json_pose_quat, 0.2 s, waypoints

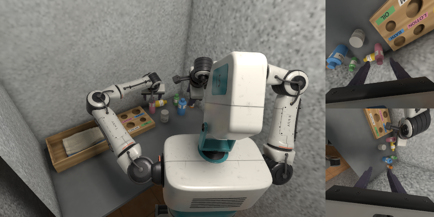R 381 30 1136, 50 -2 -87, 86 -3 50, 57. L 615 205 943, 53 2 -85, -5 100 0, 74. Base. Camera -302 205 1666, 75 -6 -66, -4 -100 4
{"right": {"position": [0.381, 0.030, 1.136], "rotation": [0.188, 0.694, 0.671, 0.179], "gripper": 0.057}, "left": {"position": [0.615, 0.205, 0.943], "rotation": [0.274, -0.022, 0.962, 0.006], "gripper": 0.074}, "base": [0.000, 0.000, 0.000]}

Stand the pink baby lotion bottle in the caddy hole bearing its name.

{"right": {"rotation": [0.187, 0.695, 0.671, 0.178]}, "left": {"position": [0.618, 0.205, 0.933], "rotation": [0.274, -0.022, 0.961, 0.007]}}
